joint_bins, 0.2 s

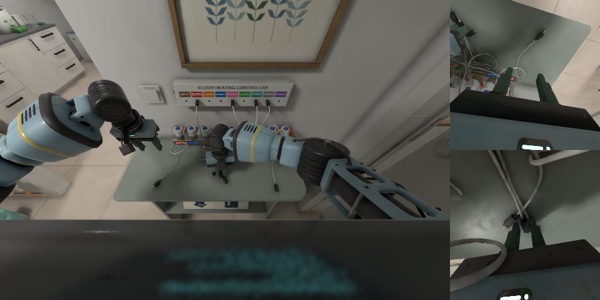R joints 78 3 -90 66 74 -83 -123, 454 17 22, -10 -2 -99, 13 -99 0, 22. L joints 74 52 -59 116 69 -99 57, 446 259 208, 19 0 -98, -1 100 0, 50. Torso joints 505. Base. Head 0 51. Camera 107 0 604, 63 0 -77, 0 -100 0

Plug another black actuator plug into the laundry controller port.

128 128 128 128 128 128 128 0 128 128 128 128 128 128 128 115 128 128 128 128 128 128
